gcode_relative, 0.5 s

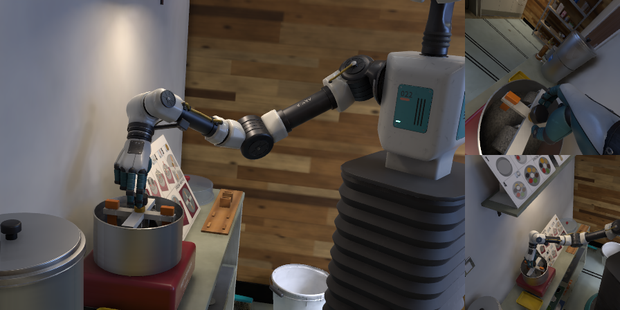R 566 -433 249, 0 -1 -100, 77 64 -1, 46, tips 15 16 124, 23 77 125, 6 76 125, -10 40 66, -22 39 60. Base. Camera 1291 478 692, -73 -63 -27, -67 74 8

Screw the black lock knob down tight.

G91 G1 X1.4 Y1.2 Z-0.1 A0.5 B-0.1 C20.5 S45.4
